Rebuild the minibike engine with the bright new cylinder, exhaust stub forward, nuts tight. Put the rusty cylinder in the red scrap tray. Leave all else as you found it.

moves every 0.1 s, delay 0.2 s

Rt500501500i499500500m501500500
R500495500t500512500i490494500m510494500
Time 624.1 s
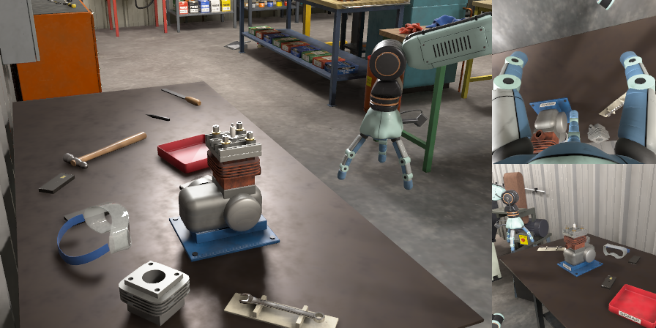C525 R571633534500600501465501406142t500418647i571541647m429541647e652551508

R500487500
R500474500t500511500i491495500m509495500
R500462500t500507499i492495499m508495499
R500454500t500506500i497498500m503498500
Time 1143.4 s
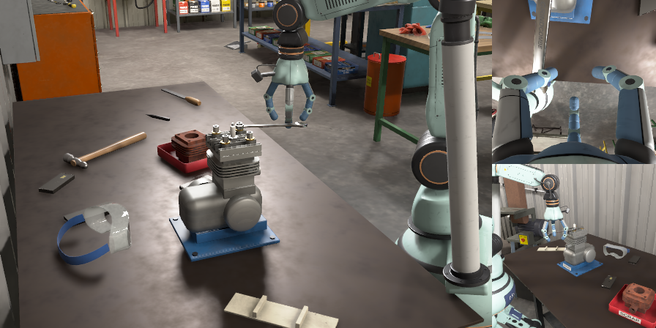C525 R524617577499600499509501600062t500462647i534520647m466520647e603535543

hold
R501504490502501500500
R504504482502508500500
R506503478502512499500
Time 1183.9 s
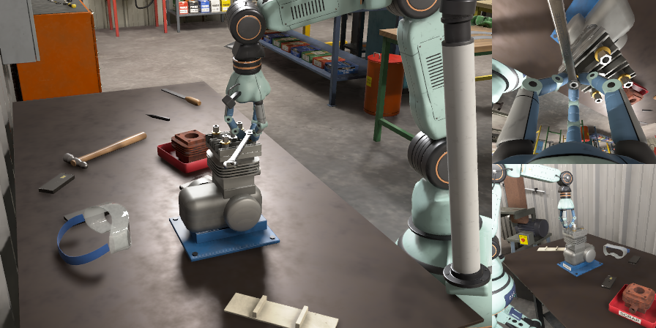C525 R500614544503599514444490583016t500483646i514508647m487507646e583539546

Ri487491492
Rm512494493
R499499500
Rt500511495i486490492m513494493
Rt500512494i486490491m514493492
Rt500514493i484489490m516493491
Rt500515493i483488489m517492490
hold
R499498500497500501500
R499498501494500502500t500514493
R500498502490499503500
R500497502487499503500
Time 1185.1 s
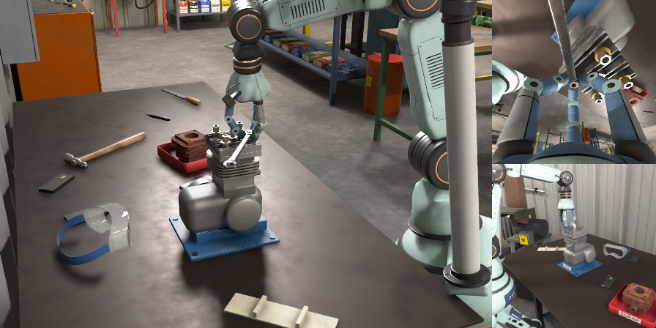C525 R500614544502599510445493583015t500483647i513508646m487506646e584539546

R499495501488500503500
R499495501492500503500m515494492
hold
hold
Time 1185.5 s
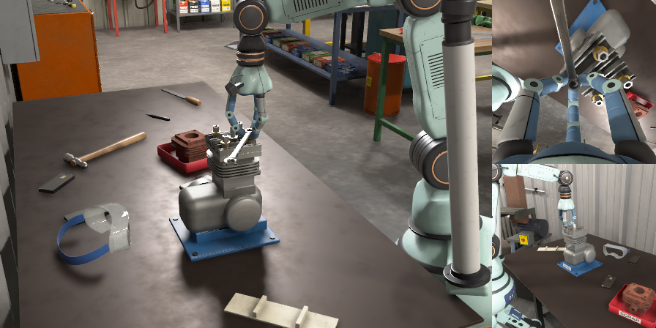C525 R500612544498600494444503583015t500483647i513508646m488506645e587538547

hold
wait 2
R499500499502500499500
R499501499506500498500
R499502498510500497500
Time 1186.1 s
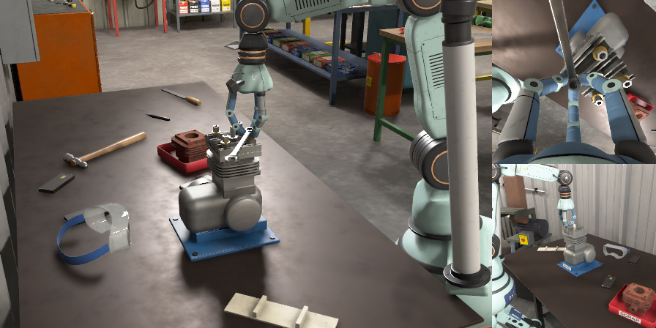C525 R500612544497600494444504583015t500483647i513508647m488506645e587538547

R499503497512500497500
R499503498511500497500i483487489m514494493
R499502498509500498500t500511495i487490492m511496495
R499502499t500504499i495496498m504498499
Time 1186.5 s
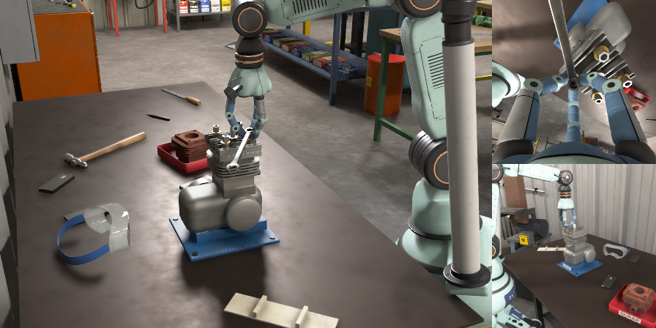C525 R500613544501600506444495583015t500483647i513508647m488506645e585539546

Rt500499500i501501500m500501500
Rt500497500i503502500m498502500
Rt500495500i504502500m496503500
Rm497502500
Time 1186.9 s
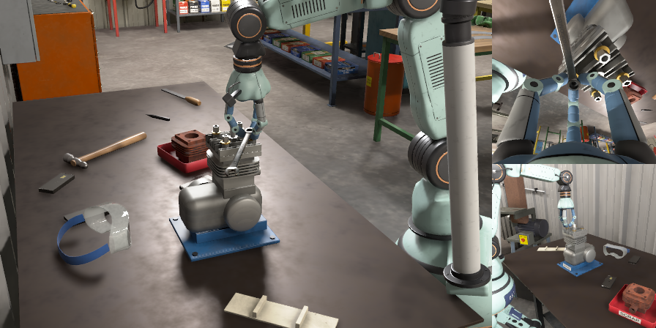C525 R500613544503599514444490582017t500482647i515508647m487507645e583539546

Rt500497500
R500500500t500500499i502501499m499501500
Ri501501500m499501501
Ri501501500m498502501
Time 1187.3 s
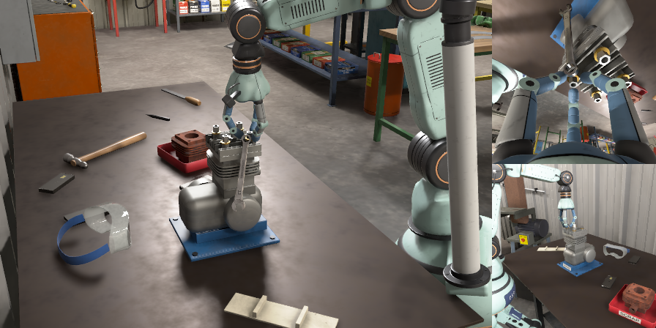C525 R499613544503599514444490582025t500478647i518510647m483509645e583539546

hold
hold
hold
hold
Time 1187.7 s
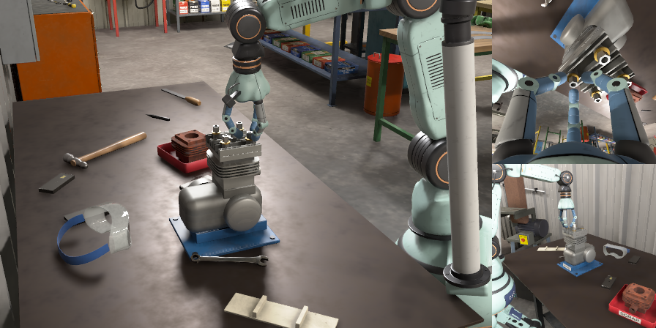C525 R499613544503599514444490582027t500479646i519511647m482510646e583539546

R501501500
hold
R500501500
hold
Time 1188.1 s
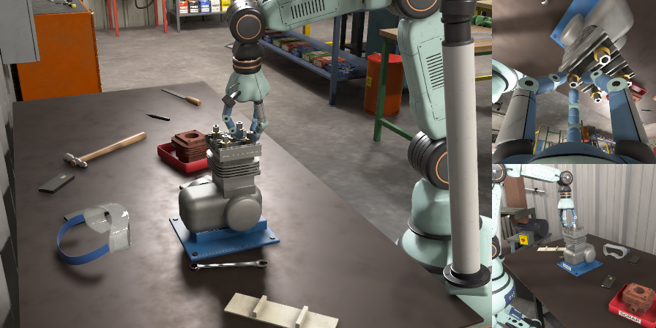C525 R500614544503599514444490582027t500479646i519511647m482511646e583539546

hold
R500494500
R501488500
R501485500
R500486500
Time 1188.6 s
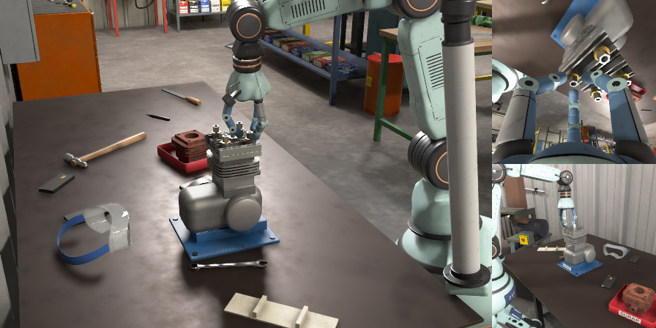C525 R500611544503599514444490582027t500479646i519511647m482511646e584539546

R500492500
hold
R500500500
hold
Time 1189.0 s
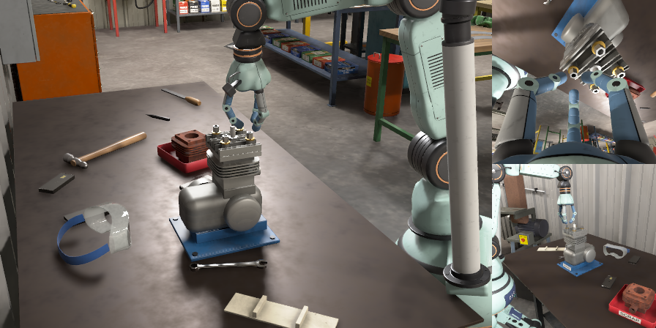C525 R500607544503599514444490582027t500479646i519511647m482511646e584539546

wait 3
R500494499
R499490495500502500500
R495493485499506501500
R492499474497511502500
R490501464496515502500
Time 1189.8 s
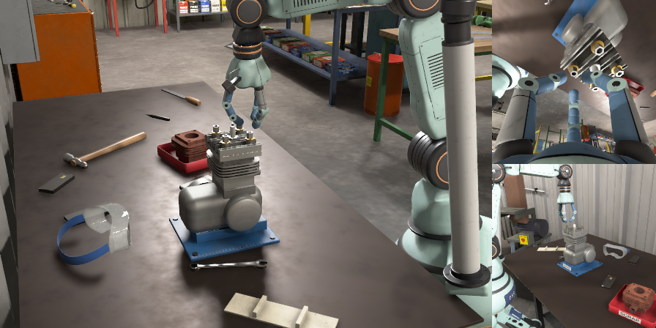C525 R500605543503599514445490583027t500479646i519511647m482511646e584539546

R488502457496517502500
R487502455496518503500
R487503456495518503500
R489503461495516502500
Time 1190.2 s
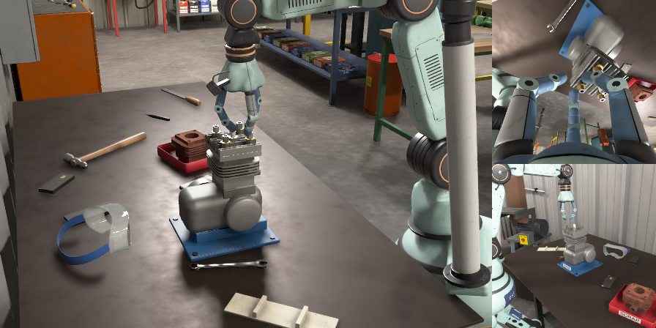C525 R495605528502600509464493593027t500479646i519511647m482511646e578540543

R492502469496513501500
R494501478497510501500
R496500486498506501500
R498500493
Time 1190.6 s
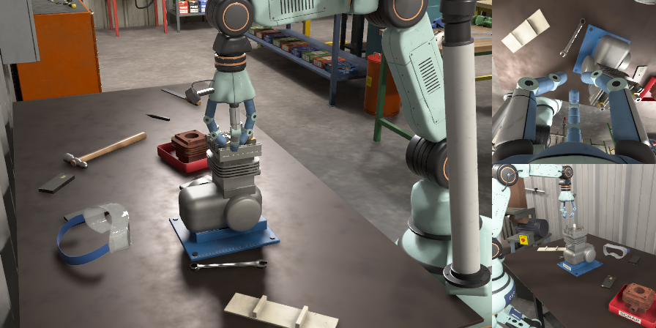C525 R490606511501600503487497599027t500478646i519511647m482511646e572543538

R499500498499501500500
hold
hold
hold
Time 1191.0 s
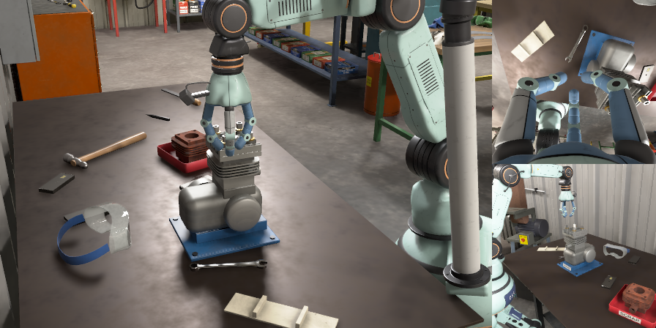C525 R489606507500600501493499600027t500478646i519511647m482511646e570544537

Rt500499501i501500500m499501501
Rt500491504i508504503m492505503
Rt500472506i524514505m475514505
Rt500457504i541524503m459523503
Rt500453498i544526498m456525498
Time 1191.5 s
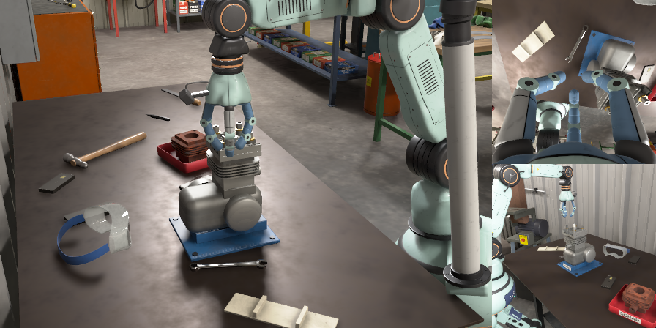C525 R489606507500600500493500600036t500474649i522513648m478513648e570544537

Rt500467495i532519495m468519495
Rt500478495
Rt500490497
hold
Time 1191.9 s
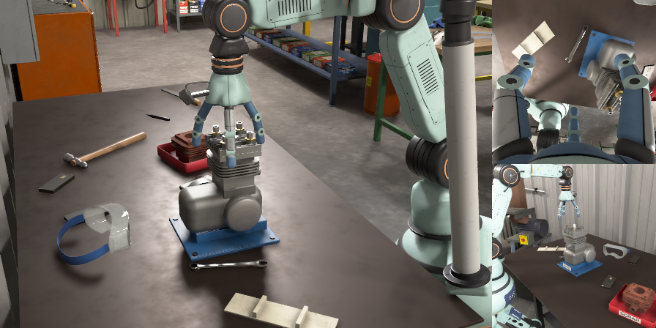C525 R489606507500600500493500600138t500424649i567539649m433539649e570544537

R500501500t500506499i496497499m504497499
R500504500t500513499i491494499m510494499
R500508501i491495499
R500511501t500510499i491495499m509495499
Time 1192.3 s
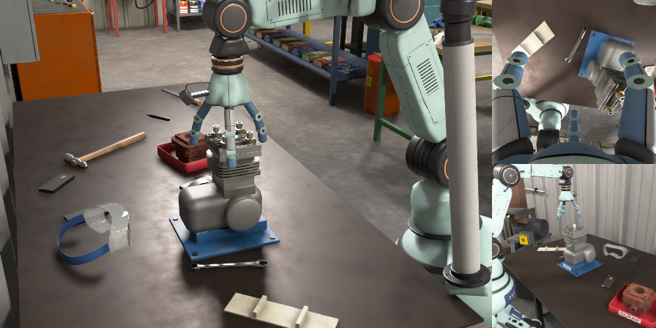C525 R489607507500600500493500600136t500423647i566538647m434538647e570544537

R500513500t500507500i490495500m510494500
R500514500t500506500i490494500m511494500
R500515501t500505500i490494500m511494500
R500514501t500506500i490494500m511494500
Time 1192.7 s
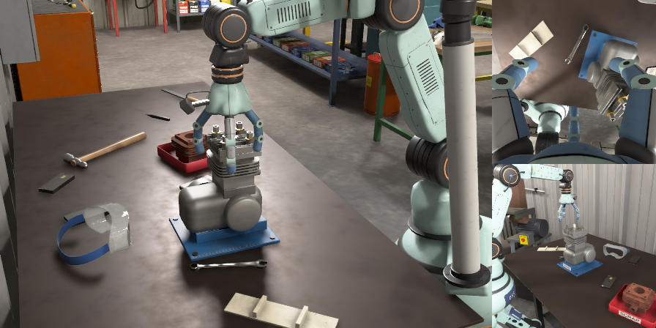C525 R489612507500600500493500600114t500434646i555532647m445532646e570544538

R500514500t500507500i490494500m511494500
R499514500t500508501i490494500m511494499
R500514501t500509501i490494496m510494495
R500513501t500509500i490494492m510494490
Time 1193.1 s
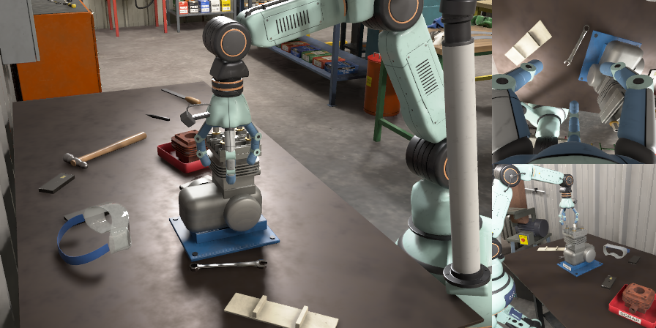C525 R489619508500600500493500600087t500443646i542525647m459524646e569544537

R500514501t500509500i489494488m511493488
R499514500t500509498i490494489m510494490
R500514500t500512492i490494493m510494495
R500514501t500512489i492495497m503498498
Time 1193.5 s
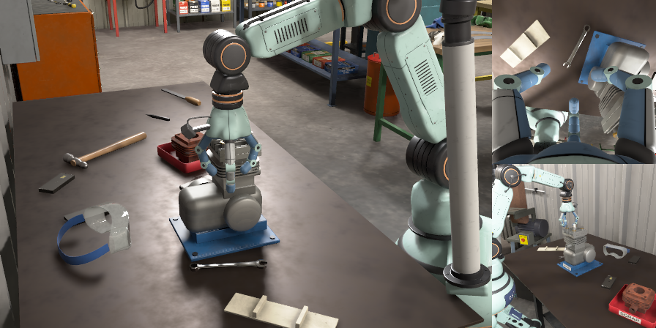C525 R489624508500600500493500600062t500452647i530518637m471517636e569544537

R500514501t500512488i496498499m504497500
R499514501t500511493i497498500
R499514500t500509496
R500514500t500507499
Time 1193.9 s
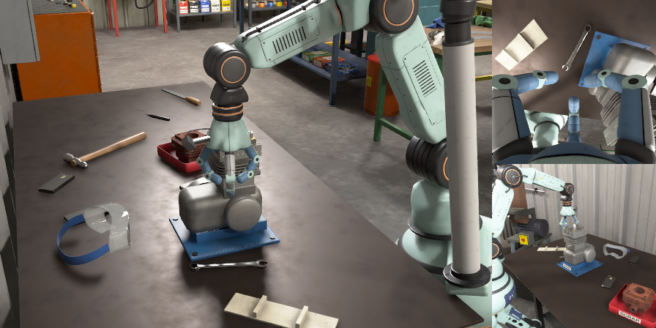C525 R488631508500600500493500600039t500469634i522513633m478512633e567545537

R500514501t500495503i498499499m503499499
R500514501t500497501i494497497m506497497
R500514500t500502499i499500500m500501500
R500514500i501501501
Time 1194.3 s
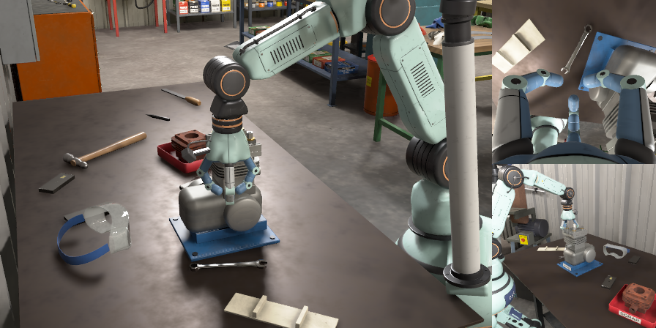C525 R488637509500600500493500600034t500470635i520511632m481511632e565546537

R500514500m497502501
R500513501
R500513501t500501500
R499508500
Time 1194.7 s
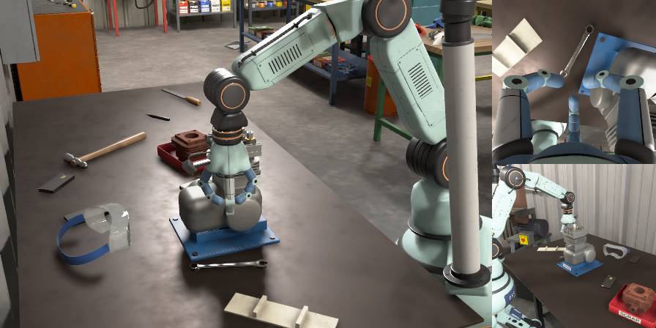C525 R488643509500600500493500600032t500475633i520512633m480512632e564547536

hold
hold
hold
R500506501
R500512501
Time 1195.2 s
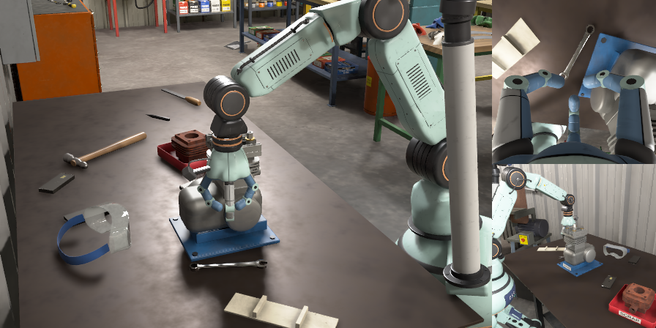C525 R488645509500600500493500600032t500476633i520512633m479512632e563548536

R500514500
R500514500
R499513501
R500514501
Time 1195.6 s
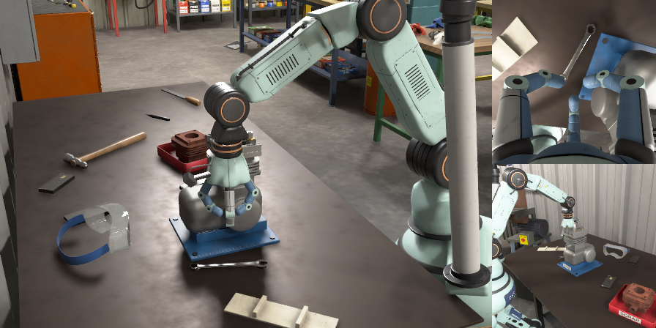C525 R488650509500600500493500600032t500476633i520512633m479512632e561548536

R500514501
R500514501
R499514500
R500514500
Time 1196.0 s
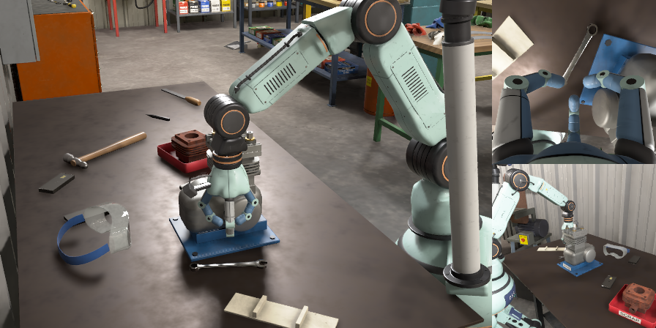C525 R488656509500600500493500600032t500476633i520512633m479512632e559550535

R500514500
R500514501
R500514501
R500514500
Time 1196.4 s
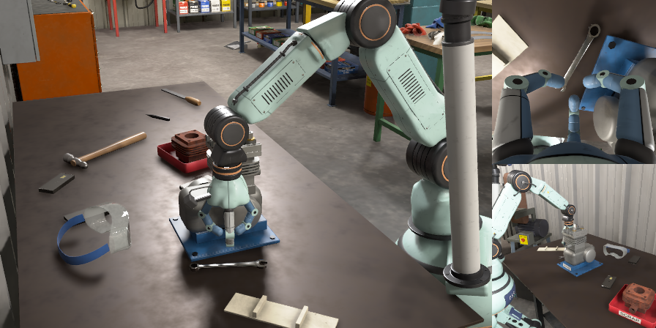C525 R488662509500600500493500600032t500476633i520512633m479512632e556552534

R499514500
R499514501
R500513501
R500512500
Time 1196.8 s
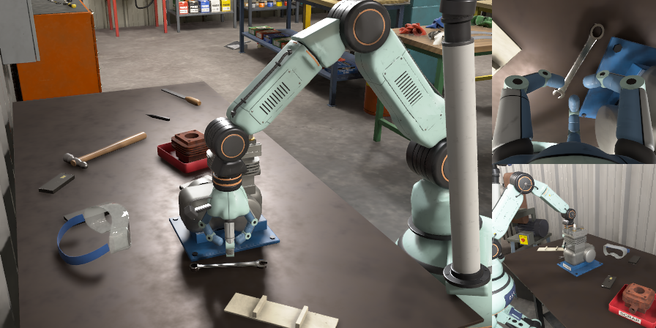C525 R488668510500600500493500600032t500476633i520512633m479512632e553554534

R500507500
hold
hold
hold
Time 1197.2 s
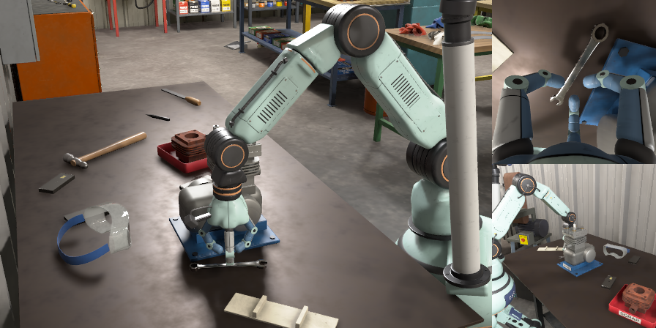C525 R488673510500600500493500600032t500476633i520512633m479512632e551556533

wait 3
R500505501501499500500
R500511502501498500500
R500513502500497500500
R500513502
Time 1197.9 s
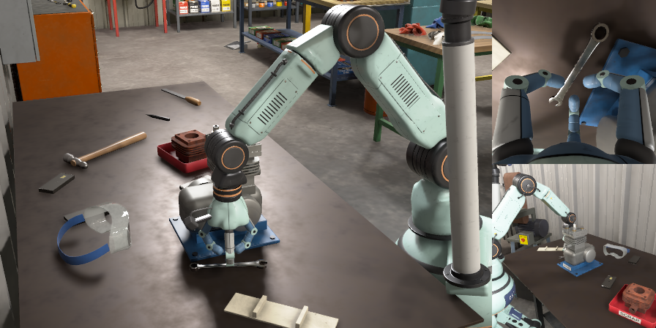C525 R488675510500600501491499600032t500476633i520512633m479512632e550556533

R500511501500499501500
R500509501
R500505500
R500502500
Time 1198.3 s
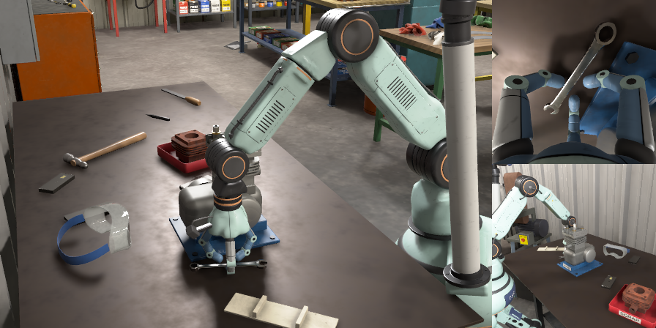C525 R488680511499600501489499599032t500476632i520512633m479512632e548558532

Rt500505500i496497500m504498500
hold
hold
Rt500503501i496498501m504498501
Rt500503501i496498501m503498501
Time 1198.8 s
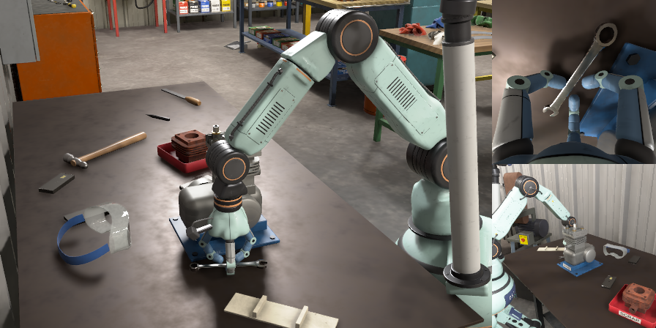C525 R487680511499600501489499599026t500480632i518510632m482511632e548558532

Rm504498501
Rt500498500i496497500m504497500
Ri495497500m504497500
Rm504497500
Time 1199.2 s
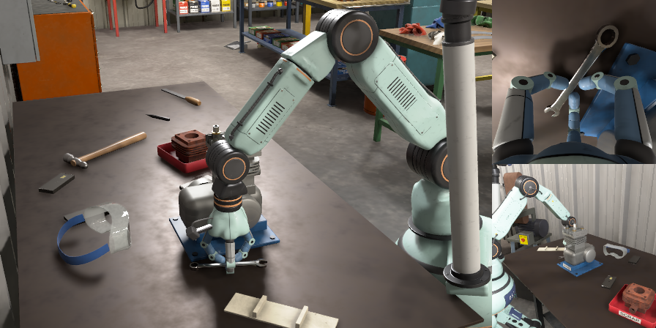C525 R487680511499600501489499599018t500483633i514508633m486509633e548558532

Ri496497500m504497500
Ri496497500m504497500
Ri496497500m504497500
Ri496497500m504497500
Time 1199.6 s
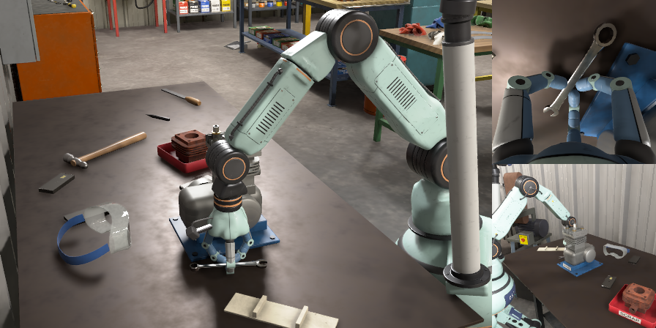C525 R487680511499600501489499599014t500480632i510506633m490506633e548558532

Ri496497500m504497500
Rt500502500i499499500m501499500
Rt500504498i497498497m503498497
Rt500505498i496498496m504498496
hold
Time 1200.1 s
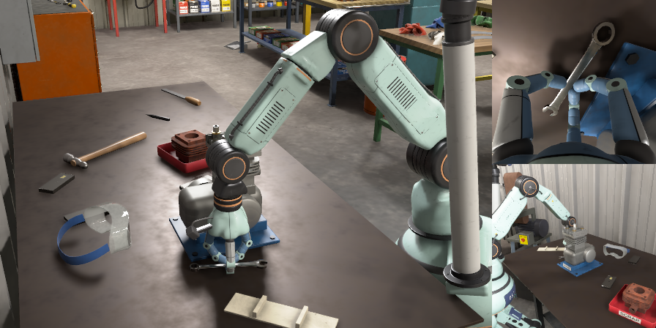C525 R487679511499600501489499599009t500479633i507504633m493504633e548558532

hold
R500498500
R500494500
R500491500
R500490500
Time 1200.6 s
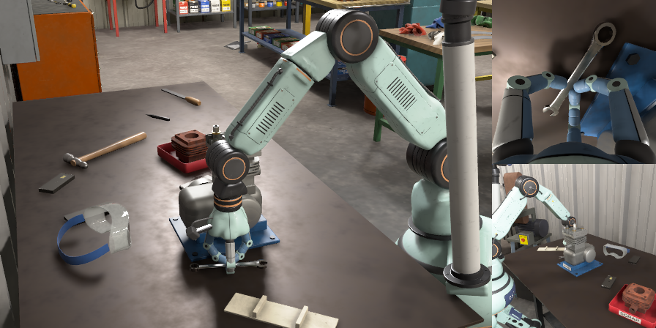C525 R487679511499600501489499599008t500480632i507505632m493505632e548558532

R500490500
R500490500
R500494500
hold
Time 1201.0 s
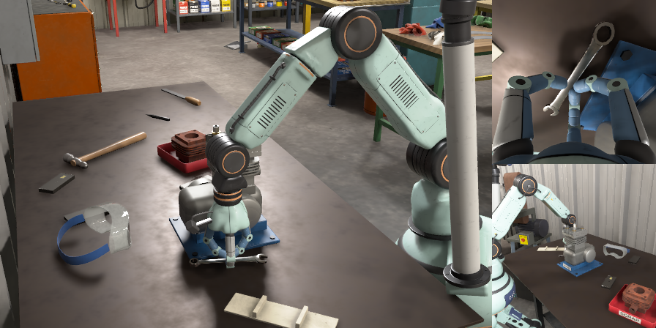C525 R487675511499600501489499599008t500481633i507505632m493505632e550556533

hold
hold
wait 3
R501494497
R504489492
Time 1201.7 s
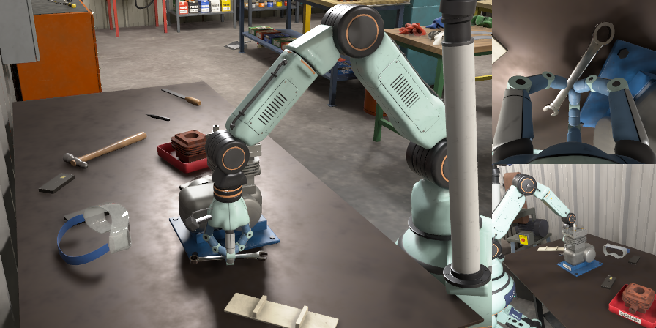C525 R487674511499600501489499599008t500481633i507505632m493505632e551556533

R509486483499503500500
R514487475498506500500
R521492467498511500500
R525497462498514500500
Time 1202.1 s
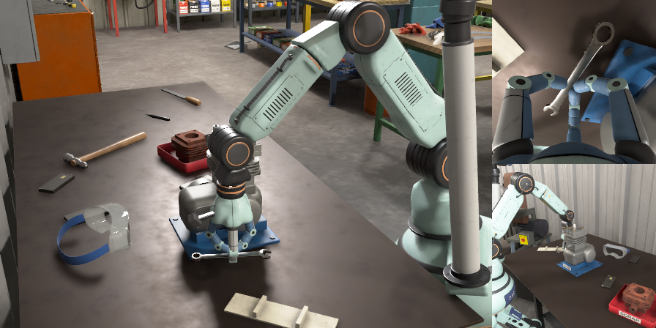C525 R490669505499600500492500600008t500481633i507505632m493505632e553554532

R527499460497515500500
R528500460497516500500
R527500460497516500500
R526500462497515500500
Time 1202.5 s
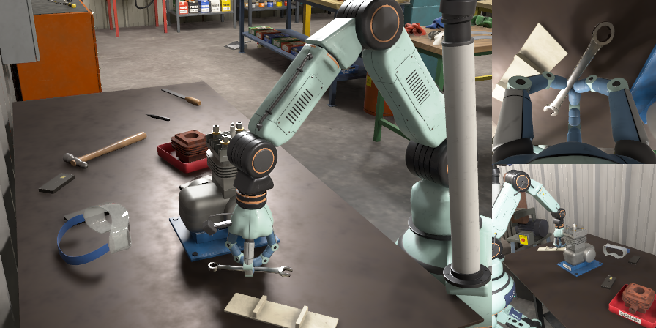C525 R501668489498600497513503599008t500481633i507505632m493505632e558551528

R524500465497514500500
R520502471497512499500
R512507482498507499500
R504511493
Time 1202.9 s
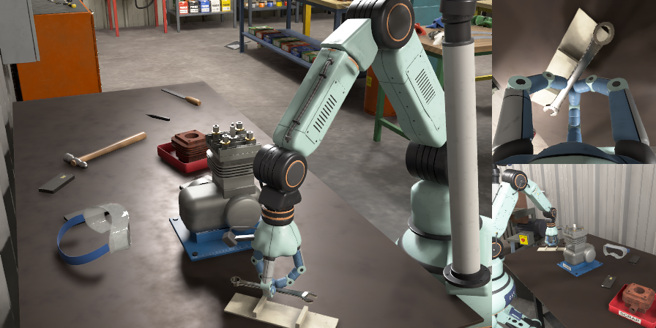C525 R512669471497600493536507593008t500481633i507505632m493505632e562550521

R501508499
R500502500499500500500
hold
hold
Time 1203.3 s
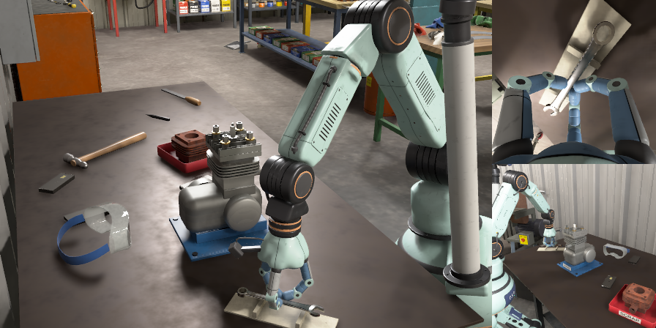C525 R513672469497600493538508592008t500481633i507505632m493505632e561551519

hold
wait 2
R500505501500501501500
R500509501
R500509500499501500500
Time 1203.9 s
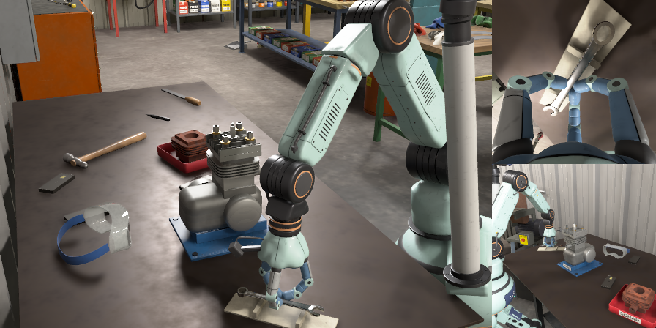C525 R513672469497600492538509592008t500481633i507505632m493505632e561551520

R499507500
hold
R500501500
R500500500500500501500
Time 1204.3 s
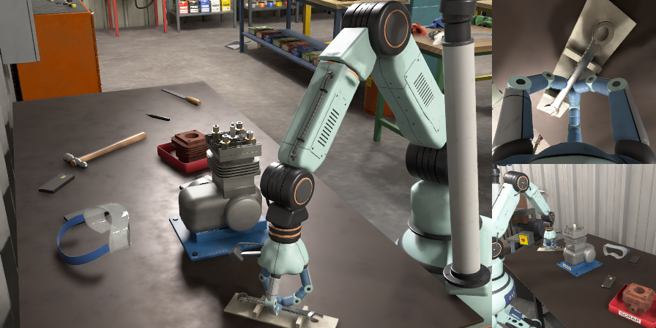C525 R513676469496600491539509592008t500481633i507504632m493505632e560552519

hold
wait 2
Rt500502499i500500499m500499499
Rt500499500i507504500m493503500
Rt500497500i512506500m488506500
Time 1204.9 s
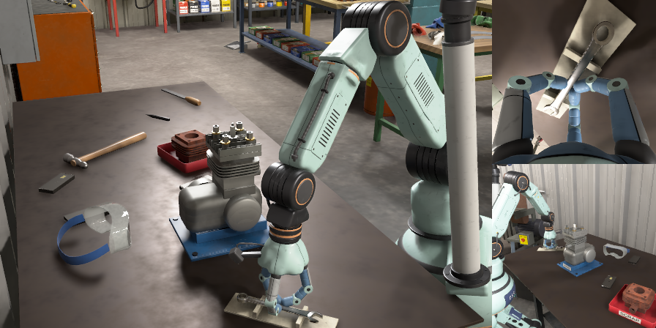C525 R513676469495600491539510592008t500481633i507504632m493505632e560552519

Ri512506501m487506501
Rm492505501
hold
Rm499501500
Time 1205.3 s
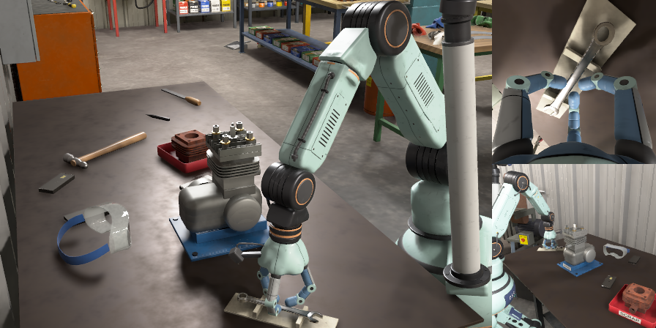C525 R513676469495600491539510592026t500478633i517510632m482510632e560552519

hold
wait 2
R501497501
R501493502
R501485501
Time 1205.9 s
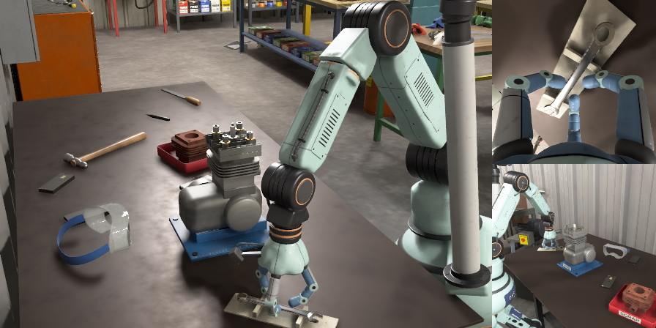C525 R513676469495600491539510592029t500478633i520511633m481512633e560552519

R500478500
R500473500
R500473500
R500477500
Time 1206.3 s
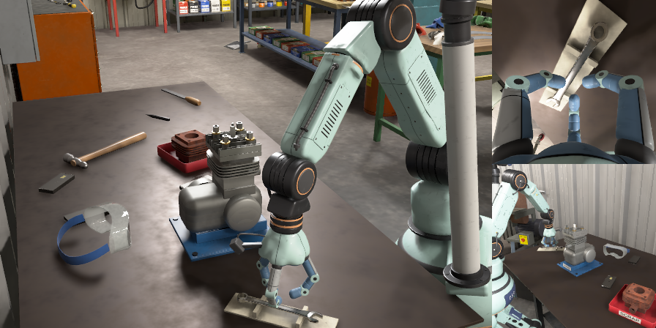C525 R513669470495599491539510591029t500478633i520511633m480512633e563550521

R500485500
R500493500
hold
hold
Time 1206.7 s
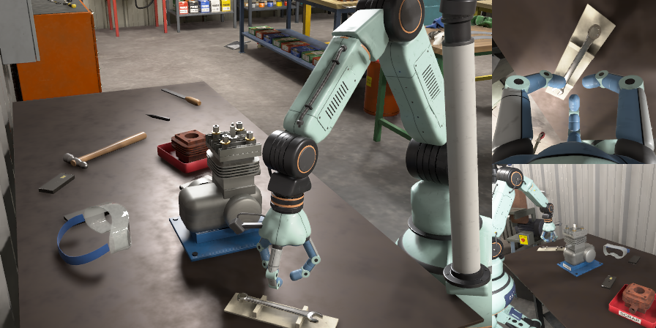C525 R513660470495600491539510592029t500478633i520511633m480512633e567547524

hold
Rt500498502i502501502m498501502
Rt500485510i513508510m487507510
Rt500464516i532518516m468518516
Rt500454513i545526512m455525512
Rt500455504i540523504m460523504
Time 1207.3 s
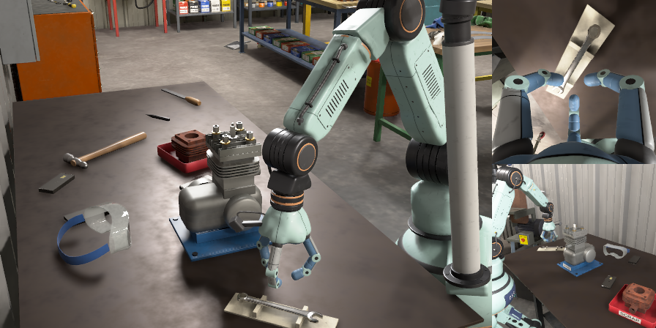C525 R513659470495600491539510592056t500463643i531518643m469518642e567547525

hold
hold
hold
hold
